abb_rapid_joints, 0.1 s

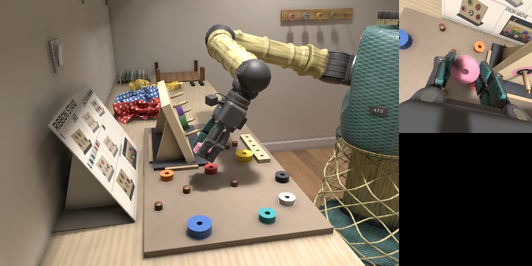R joints 111 42 71 98 -110 -85 95, 878 -270 901, 43 -35 -83, -64 -77 -1, 53. Torso joints 456. Base. Camera 1474 235 1262, -70 -61 -37, -65 76 -2
MoveAbsJ [110.9,42.0,70.9,97.6,-109.5,-85.3,95.3], vmax, fine, tool0;
g_MoveTo 53.0;
Set_torso [456.3];
Set_base [0.0,0.0,0.0];

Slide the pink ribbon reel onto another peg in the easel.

MoveAbsJ [113.0,44.8,68.1,105.8,-118.1,-87.8,100.7], vmax, fine, tool0;
g_MoveTo 43.3;
